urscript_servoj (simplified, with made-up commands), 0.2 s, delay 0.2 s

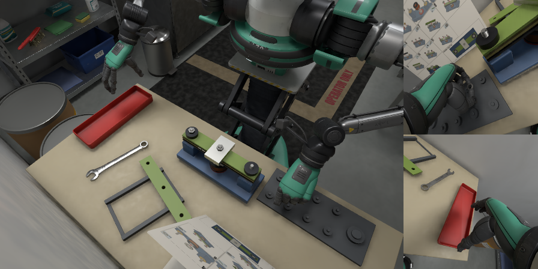R joints 87 102 -80 139 -118 64 -125, 404 -341 956, 0 2 -100, 98 -19 -1, 96, tips 15 -12 123, 21 106 124, 4 106 125, -13 107 122, -28 104 102. L joints 116 88 -126 136 45 -56 62, 421 275 870, -1 0 -100, -100 0 1, 4, tips 18 -33 106, 18 -59 107, 7 -45 63, -10 -43 56, -22 -42 51. Torso joints 233. Base. Camera 772 282 1542, -46 -38 -80, -60 80 -3
right: servoj([1.5270, 1.7778, -1.3975, 2.4220, -2.0549, 1.1220, -2.1746])
right: rq_move(0)
right: set_thumb([0.015, -0.012, 0.123])
right: set_index([0.021, 0.106, 0.124])
right: set_middle([0.004, 0.106, 0.125])
right: set_ring([-0.013, 0.107, 0.122])
right: set_little([-0.028, 0.104, 0.102])
left: servoj([2.0227, 1.5372, -2.1920, 2.3714, 0.7861, -0.9815, 1.0860])
left: rq_move(245)
left: set_thumb([0.018, -0.033, 0.106])
left: set_index([0.018, -0.059, 0.107])
left: set_middle([0.007, -0.045, 0.063])
left: set_ring([-0.010, -0.043, 0.056])
left: set_little([-0.022, -0.042, 0.051])
set_torso([0.233])
set_base([0.000, 0.000, 0.0000])

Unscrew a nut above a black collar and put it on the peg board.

left: servoj([2.0140, 1.5284, -2.1964, 2.3651, 0.7735, -0.9737, 1.0997])
left: rq_move(255)
left: set_thumb([0.019, -0.045, 0.099])
left: set_index([0.021, -0.047, 0.100])
left: set_middle([0.007, -0.044, 0.063])
left: set_little([-0.021, -0.041, 0.052])
